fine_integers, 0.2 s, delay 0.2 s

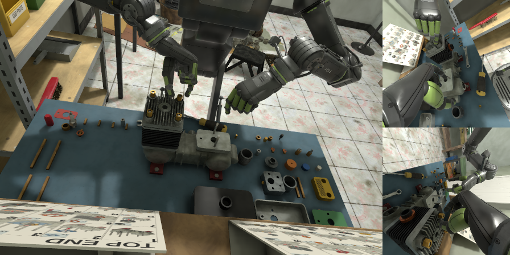R 387 -109 229, 59 15 -79, -24 97 1, 16, tips 17 23 125, 15 64 125, 6 45 73, -10 40 66, -22 39 59. L 370 72 182, 0 0 -100, -31 95 0, 39, tips 15 -10 124, 15 -84 125, 7 -43 74, -10 -40 66, -21 -39 60. Base. Camera 891 -153 662, -66 13 -74, -1 98 18
38723,-10868,22876,-2913,24688,1100,1633,1750,2299,12500,1506,6399,12529,631,4465,7284,-1006,4049,6603,-2160,3904,5930,37048,7213,18189,4949,-30978,-30,3925,1478,-961,12411,1513,-8431,12517,661,-4341,7437,-983,-4015,6603,-2117,-3931,5972,0,0,0

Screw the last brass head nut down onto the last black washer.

39234,-11184,22820,-6923,25474,3225,978,1524,2852,12438,1461,6400,12525,630,4366,7350,-1009,4053,6627,-2133,3906,5931,37072,7264,18175,4952,-30974,-11,3925,1478,-880,12476,1517,-8448,12518,657,-4328,7362,-993,-4011,6517,-2105,-3930,5976,-10,19,6
